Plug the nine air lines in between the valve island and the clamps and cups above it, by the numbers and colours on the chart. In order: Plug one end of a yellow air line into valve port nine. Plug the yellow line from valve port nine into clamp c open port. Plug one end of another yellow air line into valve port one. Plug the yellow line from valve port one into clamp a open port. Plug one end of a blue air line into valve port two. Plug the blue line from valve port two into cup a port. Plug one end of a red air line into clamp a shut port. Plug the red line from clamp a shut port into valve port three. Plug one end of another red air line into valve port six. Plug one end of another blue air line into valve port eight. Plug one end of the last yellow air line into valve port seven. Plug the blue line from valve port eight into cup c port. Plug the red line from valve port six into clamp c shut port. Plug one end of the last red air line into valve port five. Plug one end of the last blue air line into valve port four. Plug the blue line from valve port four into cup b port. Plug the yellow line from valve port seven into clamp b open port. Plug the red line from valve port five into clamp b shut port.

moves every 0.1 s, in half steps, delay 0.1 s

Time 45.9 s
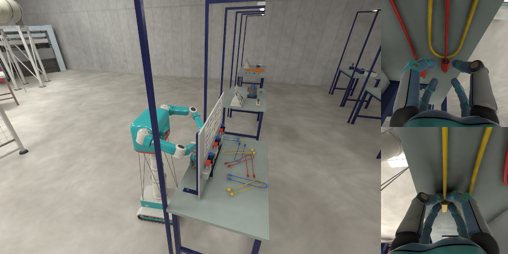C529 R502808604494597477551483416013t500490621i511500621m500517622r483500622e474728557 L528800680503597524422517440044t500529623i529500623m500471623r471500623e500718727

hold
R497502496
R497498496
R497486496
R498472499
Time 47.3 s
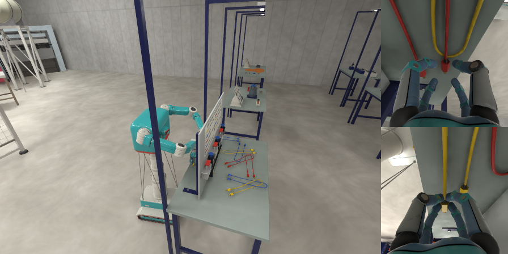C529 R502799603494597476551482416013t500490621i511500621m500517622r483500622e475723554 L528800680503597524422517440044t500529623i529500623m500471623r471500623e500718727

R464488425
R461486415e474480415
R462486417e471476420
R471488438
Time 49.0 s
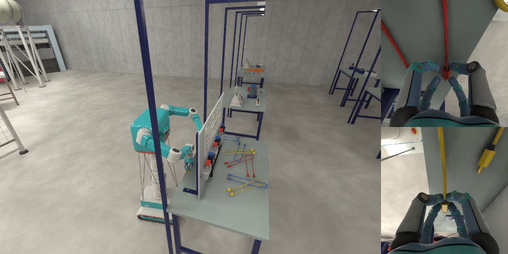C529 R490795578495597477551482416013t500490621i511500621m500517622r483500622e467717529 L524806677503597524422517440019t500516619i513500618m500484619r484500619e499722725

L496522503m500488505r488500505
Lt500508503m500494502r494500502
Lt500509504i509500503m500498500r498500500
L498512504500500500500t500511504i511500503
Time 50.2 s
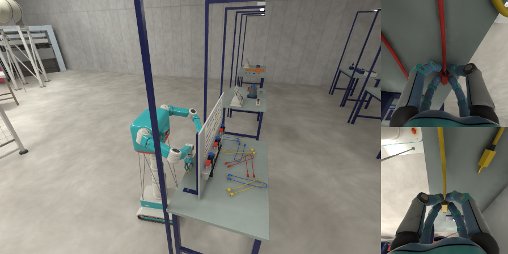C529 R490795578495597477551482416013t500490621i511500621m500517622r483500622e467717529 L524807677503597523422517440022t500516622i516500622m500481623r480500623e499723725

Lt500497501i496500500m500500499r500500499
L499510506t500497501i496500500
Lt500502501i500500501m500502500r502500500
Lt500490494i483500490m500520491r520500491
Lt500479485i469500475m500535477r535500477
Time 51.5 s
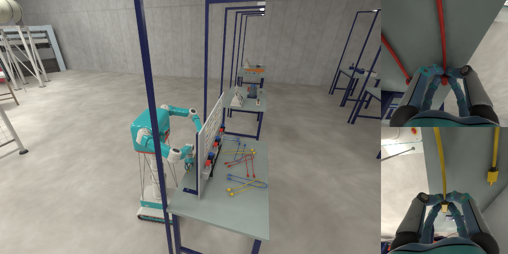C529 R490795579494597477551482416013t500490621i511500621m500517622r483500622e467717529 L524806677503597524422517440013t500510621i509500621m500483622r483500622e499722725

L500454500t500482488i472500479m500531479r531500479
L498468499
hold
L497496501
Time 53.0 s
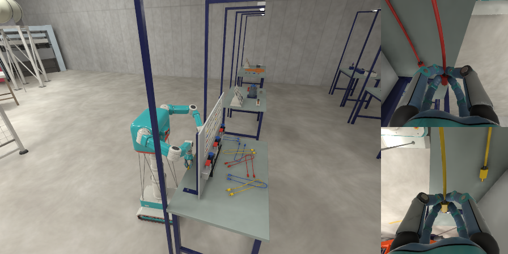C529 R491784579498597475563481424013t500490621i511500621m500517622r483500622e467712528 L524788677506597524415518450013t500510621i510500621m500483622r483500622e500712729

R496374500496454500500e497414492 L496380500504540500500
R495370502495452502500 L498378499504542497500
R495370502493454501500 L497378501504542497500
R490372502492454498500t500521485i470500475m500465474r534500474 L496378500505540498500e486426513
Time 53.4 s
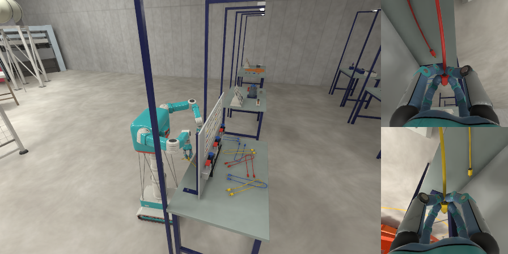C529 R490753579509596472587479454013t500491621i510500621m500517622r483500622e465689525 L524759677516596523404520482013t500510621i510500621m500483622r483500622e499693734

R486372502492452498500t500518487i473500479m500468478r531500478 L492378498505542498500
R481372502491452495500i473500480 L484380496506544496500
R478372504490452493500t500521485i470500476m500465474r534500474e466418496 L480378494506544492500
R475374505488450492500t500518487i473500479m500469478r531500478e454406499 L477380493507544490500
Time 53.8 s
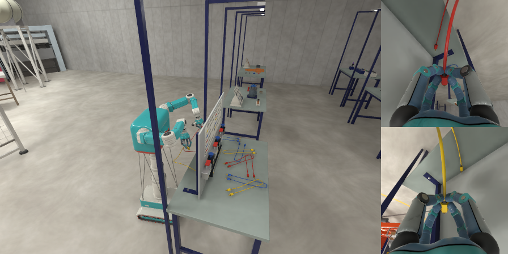C529 R487726579522593472596474489013t500491621i509500621m500517623r483500622e459673524 L521734677527594520404524515013t500510621i510500621m500483622r483500622e494679737

R475372505488450492500e448414496 L474380493507546490500
R476374503491450491500e449438490 L474380493505546489500
R477374502491450491500e439440487 L476380494505546489500
R477372502492450489500t500520486i472500478m500467476r533500476e433442486 L474380493504546488500
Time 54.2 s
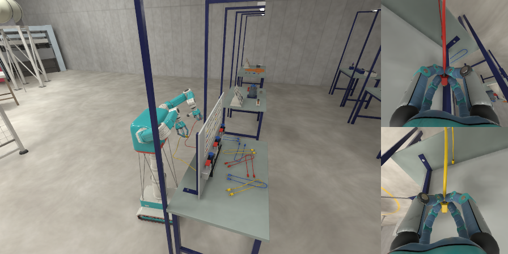C529 R483703580536590476592469523013t500490621i509500621m500517622r483500622e451660522 L517712675539591514415529543013t500510621i510500621m500483622r483500622e490670739

R476372503493450487500t500519487i473500479m500468478r532500478e440458485 L474380493504546488500
R482374500494450486500t500521485i470500476m500465474r534500474e450476483 L474380493502546488500
R494376495495450484500t500519487i474500480m500469478r531500478 L476382494501546489500
R508374488498448483500 L478380495500546487500
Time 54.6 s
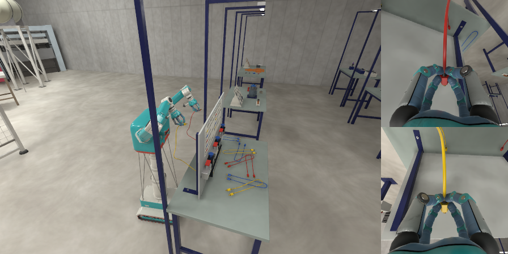C529 R480676580552585489574462556013t500490621i509500621m500517623r483500622e438651519 L512686673549587500438535570013t500510621i510500621m500483622r483500622e483660742

R518376487498446481500t500520486i472500478m500467476r533500476 L478382495499548484500
R523380485499448479500t500519487i474500480m500469478r531500478 L476382494496550482500
R523390485500452482500t500521485i470500476m500465474r535500474 L476384494493550483500
R517416489501464485500t500519487i474500480m500469478r531500478 L477388497493550483500e481482506
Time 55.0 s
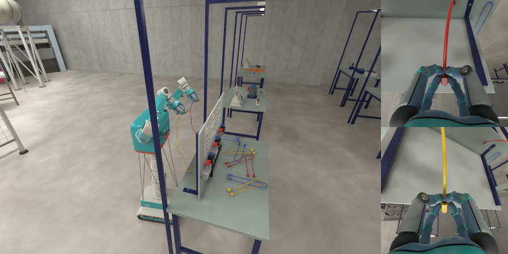C529 R484650578563577511542454579013t500490621i509500621m500517623r483500623e433651516 L508661672555581479471542586013t500510621i510500621m500483622r483500622e477655745

R510446494501476489500 L481396497494546486500e483482502
R504472497500488496500t500520486i472500478m500467476r533500476 L486422497495534488500e490488497
Rt500519487i474500480m500469478r531500478 L489450499495522493500
L496474500497510496500
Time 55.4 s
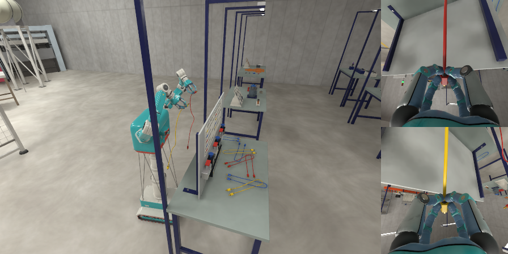C529 R486640577565573522526452584013t500490621i509500621m500517623r483500623e433651517 L504642670554574460501547588013t500510621i510500621m500483622r483500622e474652745

hold
hold
hold
hold
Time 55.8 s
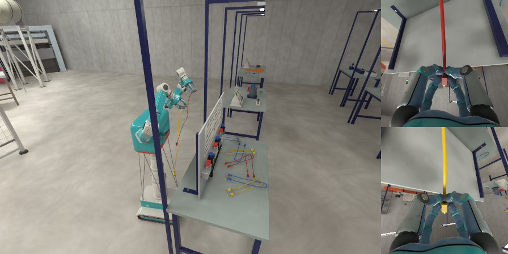C529 R487640577565573522527452584013t500490621i509500621m500517623r483500623e433651517 L504640670553573457504548588013t500510621i510500621m500483622r483500622e474652745

hold
L497500501
L497500501
hold
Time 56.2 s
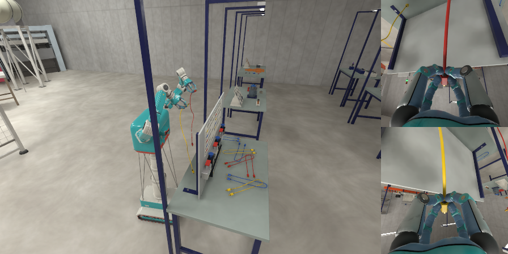C529 R487640577565573521527452584013t500490621i509500621m500517623r483500623e433651517 L504640670553573458504548588013t500510621i510500621m500483622r483500622e474652745

hold
hold
hold
hold
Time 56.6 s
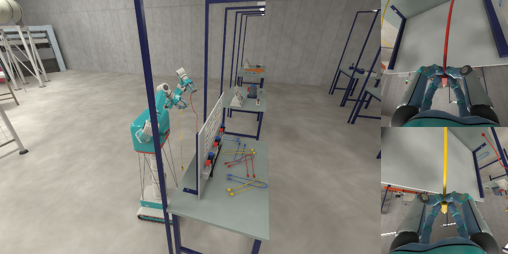C529 R487640577565573521527452584013t500490621i509500621m500517623r483500623e433651517 L504640670553573458504548588013t500510621i510500621m500483622r483500622e474652745

hold
hold
hold
hold
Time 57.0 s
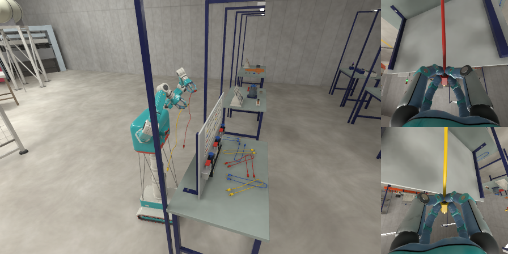C529 R487640577565573521527452584013t500490621i509500621m500517623r483500623e433651517 L504640670553573458504548588013t500510621i510500621m500483622r483500622e474652745

hold
hold
hold
hold
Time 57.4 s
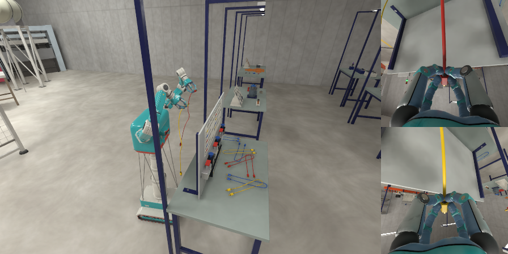C529 R487640577565573521527452584013t500490621i509500621m500517623r483500623e433651517 L504640670553573458504548588013t500510621i510500621m500483622r483500622e474652745

hold
hold
hold
hold
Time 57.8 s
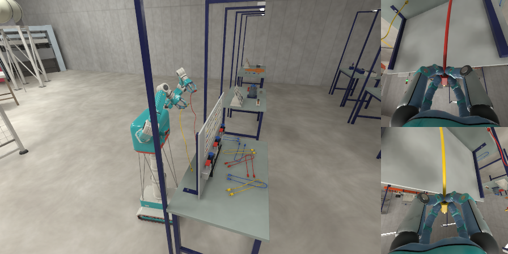C529 R487640577565573521527452584013t500490621i509500621m500517623r483500623e433651517 L504640670553573458504548588013t500510621i510500621m500483622r483500622e474652745

hold
hold
hold
hold
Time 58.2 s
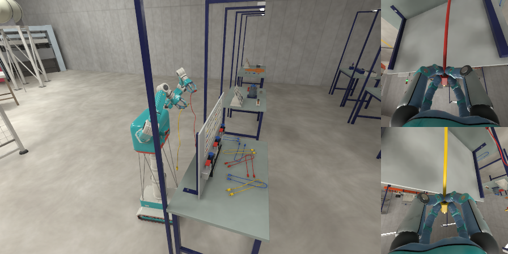C529 R487640577565573521527452584013t500490621i509500621m500517623r483500623e433651517 L504640670553573458504548588013t500510621i510500621m500483622r483500622e474652745

hold
hold
hold
hold
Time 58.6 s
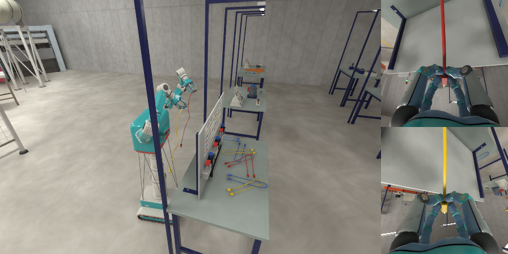C529 R487640577565573521527452584013t500490621i509500621m500517623r483500623e433651517 L504640670553573458504548588013t500510621i510500621m500483622r483500622e474652745

hold
hold
hold
hold
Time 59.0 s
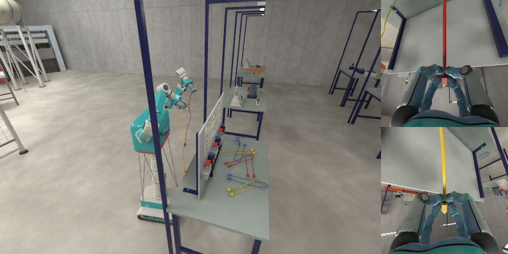C529 R487640577565573521527452584013t500490621i509500621m500517623r483500623e433651517 L504640670553573458504548588013t500510621i510500621m500483622r483500622e474652745

hold
hold
hold
hold
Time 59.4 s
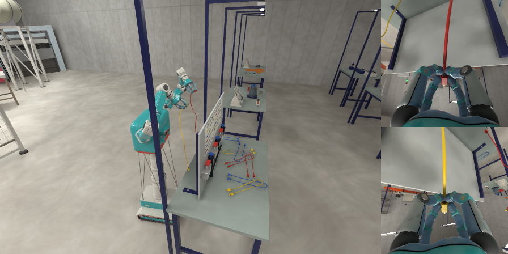C529 R487640577565573521527452584013t500490621i509500621m500517623r483500623e433651517 L504640670553573458504548588013t500510621i510500621m500483622r483500622e474652745

hold
hold
hold
hold
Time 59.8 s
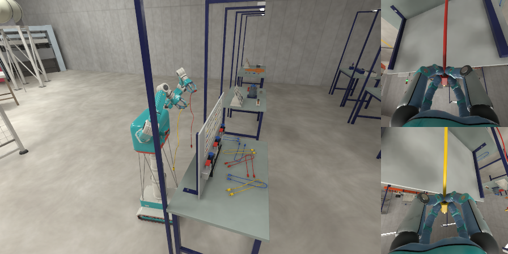C529 R487640577565573521527452584013t500490621i509500621m500517623r483500623e433651517 L504640670553573458504548588013t500510621i510500621m500483622r483500622e474652745

hold
hold
hold
hold
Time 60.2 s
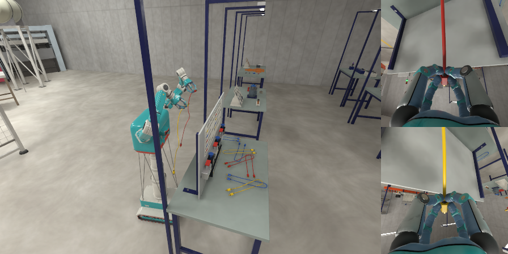C529 R487640577565573521527452584013t500490621i509500621m500517623r483500623e433651517 L504640670553573458504548588013t500510621i510500621m500483622r483500622e474652745

hold
hold
hold
hold
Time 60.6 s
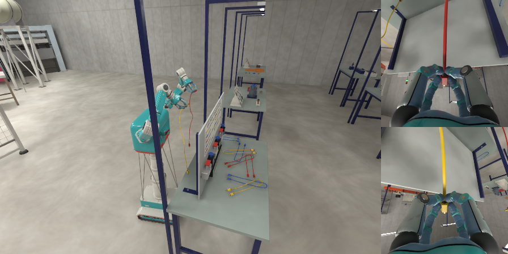C529 R487640577565573521527452584013t500490621i509500621m500517623r483500623e433651517 L504640670553573458504548588013t500510621i510500621m500483622r483500622e474652745

hold
hold
hold
hold
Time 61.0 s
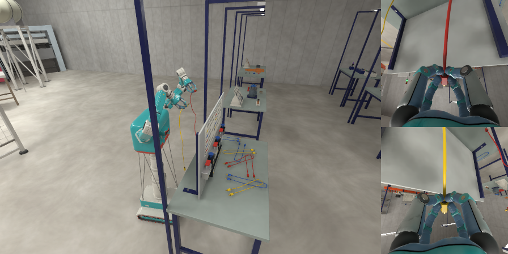C529 R487640577565573521527452584013t500490621i509500621m500517623r483500623e433651517 L504640670553573458504548588013t500510621i510500621m500483622r483500622e474652745

hold
hold
hold
hold
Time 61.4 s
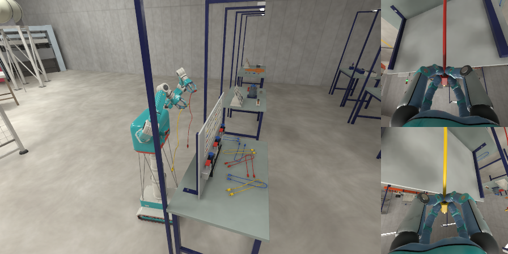C529 R487640577565573521527452584013t500490621i509500621m500517623r483500623e433651517 L504640670553573458504548588013t500510621i510500621m500483622r483500622e474652745

hold
hold
hold
hold
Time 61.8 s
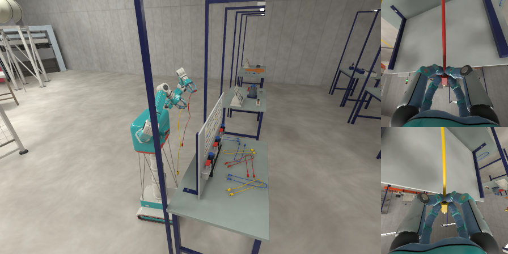C529 R487640577565573521527452584013t500490621i509500621m500517623r483500623e433651517 L504640670553573458504548588013t500510621i510500621m500483622r483500622e474652745

hold
hold
hold
hold
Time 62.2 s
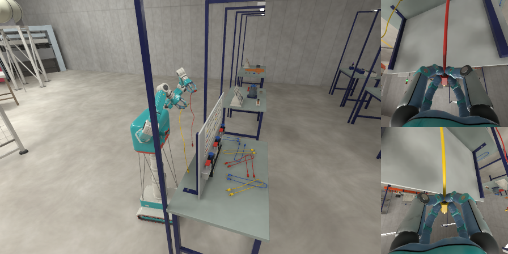C529 R487640577565573521527452584013t500490621i509500621m500517623r483500623e433651517 L504640670553573458504548588013t500510621i510500621m500483622r483500622e474652745

hold
hold
hold
hold
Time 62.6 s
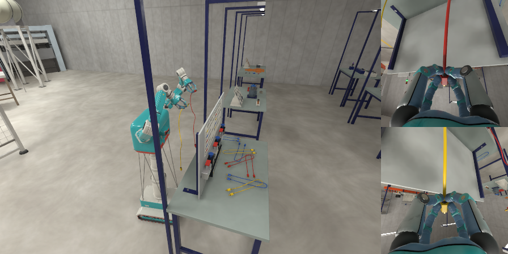C529 R487640577565573521527452584013t500490621i509500621m500517623r483500623e433651517 L504640670553573458504548588013t500510621i510500621m500483622r483500622e474652745

hold
hold
hold
hold
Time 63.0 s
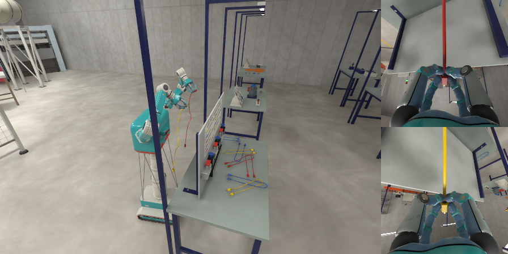C529 R487640577565573521527452584013t500490621i509500621m500517623r483500623e433651517 L504640670553573458504548588013t500510621i510500621m500483622r483500622e474652745

hold
hold
hold
hold
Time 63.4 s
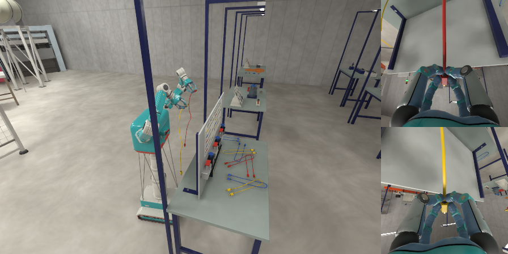C529 R487640577565573521527452584013t500490621i509500621m500517623r483500623e433651517 L504640670553573458504548588013t500510621i510500621m500483622r483500622e474652745

hold
hold
hold
hold
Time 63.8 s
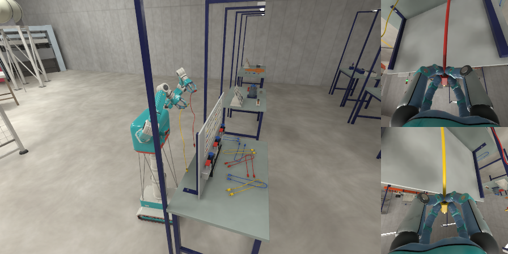C529 R487640577565573521527452584013t500490621i509500621m500517623r483500623e433651517 L504640670553573458504548588013t500510621i510500621m500483622r483500622e474652745

hold
hold
hold
hold
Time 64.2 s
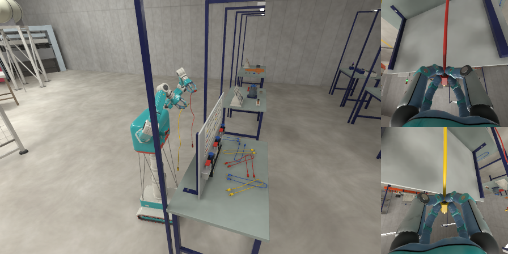C529 R487640577565573521527452584013t500490621i509500621m500517623r483500623e433651517 L504640670553573458504548588013t500510621i510500621m500483622r483500622e474652745

hold
hold
hold
hold
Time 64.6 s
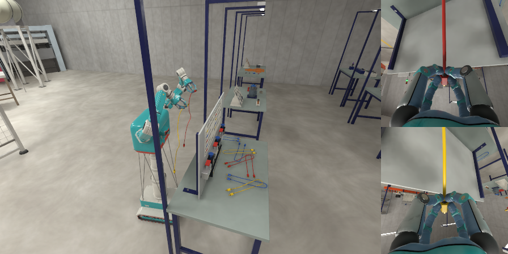C529 R487640577565573521527452584013t500490621i509500621m500517623r483500623e433651517 L504640670553573458504548588013t500510621i510500621m500483622r483500622e474652745

hold
hold
hold
hold
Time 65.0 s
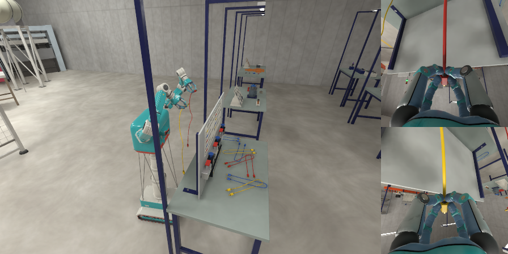C529 R487640577565573521527452584013t500490621i509500621m500517623r483500623e433651517 L504640670553573458504548588013t500510621i510500621m500483622r483500622e474652745

hold
hold
hold
hold
